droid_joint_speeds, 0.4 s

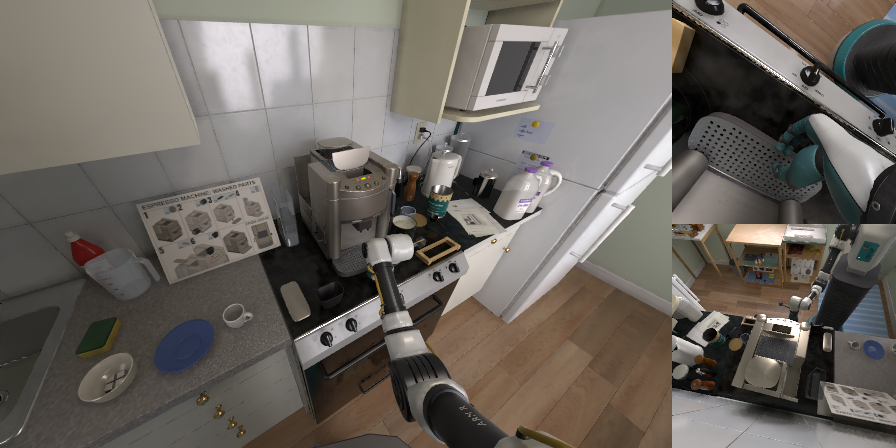R joints 30 3 80 8 -85 167, 630 -271 962, 86 20 -47, -46 -11 -88, 17, tips 15 31 124, 23 62 125, 6 63 125, -10 40 66, -21 39 59. Torso joints 457. Base. Camera 87 -37 1576, 79 -14 -60, -18 -98 -1

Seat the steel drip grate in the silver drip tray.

[0.06, -0.02, -0.11, -0.02, 0.04, -0.01, 0.82, 0.000, 0.000, 0.000, 0.000, 0.000, 0.000, 0.003, 0.000, 0.000, 0.000, 0.000, 0.000, 0.000, 0.000, 0.000, 0.000, 0.000, 0.000, 0.000]
